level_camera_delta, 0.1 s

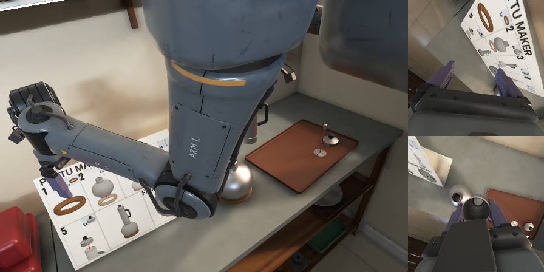R 102 375 726, -33 93 18, 48 0 88, 57. L -357 391 438, -2 100 4, 25 -3 97, 94. Base. Camera 712, -7 57 82, 99 12 0

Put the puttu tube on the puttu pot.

R467485465500491500490 L499500499 B500500500
